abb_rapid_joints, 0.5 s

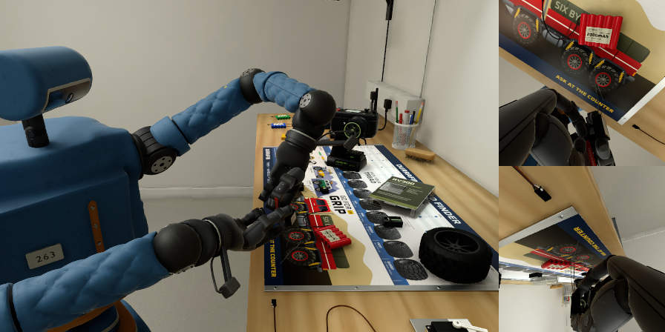R joints 97 -1 -84 77 -53 23 -6, 538 288 1007, 32 90 29, -53 43 -73, 10, tips 13 28 123, 25 66 125, 6 45 63, -14 42 57. L joints -20 123 36 97 150 -80 140, 515 280 1013, 22 -88 -42, 49 -27 83, 0, tips 16 -36 107, 24 -52 109, 6 -44 69, -13 -42 61. Torso joints 209. Camera 907 -133 1333, -69 63 -37, 68 73 -3
T_ROB_R: MoveAbsJ [97.1,-1.2,-84.3,77.1,-52.8,22.7,-5.9], vmax, fine, tool0;
T_ROB_R: g_MoveTo 10.3;
T_ROB_R: Set_thumb [13.3,28.3,123.0];
T_ROB_R: Set_index [25.2,65.5,124.7];
T_ROB_R: Set_middle [5.6,44.8,63.1];
T_ROB_R: Set_ring [-13.5,42.5,56.8];
T_ROB_L: MoveAbsJ [-19.8,122.5,36.3,96.7,150.0,-80.2,140.2], vmax, fine, tool0;
T_ROB_L: g_MoveTo 0.0;
T_ROB_L: Set_thumb [15.8,-36.4,107.2];
T_ROB_L: Set_index [24.4,-52.0,108.8];
T_ROB_L: Set_middle [5.6,-43.8,68.9];
T_ROB_L: Set_ring [-13.4,-41.6,61.0];
Set_torso [209.0];

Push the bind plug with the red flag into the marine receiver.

T_ROB_R: MoveAbsJ [97.1,-1.1,-84.4,77.5,-52.9,22.6,-5.8], vmax, fine, tool0;
T_ROB_R: g_MoveTo 0.0;
T_ROB_R: Set_thumb [18.8,52.8,114.7];
T_ROB_R: Set_index [23.3,40.4,114.6];
T_ROB_R: Set_middle [5.6,44.8,63.0];
T_ROB_R: Set_ring [-13.3,41.7,57.5];
T_ROB_L: MoveAbsJ [-20.4,123.0,36.5,95.7,150.2,-80.3,139.7], vmax, fine, tool0;
T_ROB_L: Set_thumb [18.2,-39.1,106.2];
T_ROB_L: Set_index [24.5,-48.9,107.0];
T_ROB_L: Set_middle [5.6,-43.8,69.0];
T_ROB_L: Set_ring [-13.4,-41.6,61.1];
